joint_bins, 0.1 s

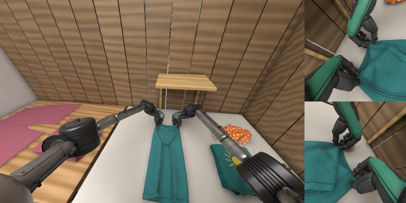R joints 60 9 -43 48 48 -58 -16, 662 -70 817, -5 -3 -100, 80 59 -6, 7, tips 14 34 125, 21 58 125, 4 55 126, -13 54 122, -28 55 110. L joints 74 15 -79 47 74 -47 -5, 660 57 817, -6 5 -100, -81 58 7, 4, tips 14 -36 125, 21 -56 125, 4 -55 126, -12 -51 122, -28 -55 109. Torso joints 269. Base. Camera 133 14 1344, 83 13 -54, 15 -99 -1

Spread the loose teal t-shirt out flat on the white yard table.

128 128 128 128 128 128 128 0 128 130 128 128 127 127 128 127 127 128 127 128 128 126 128 128 128 128 128 128 128 128 0 128 127 128 128 130 128 128 130 128 128 128 128 127 129 128 128 128 128 128
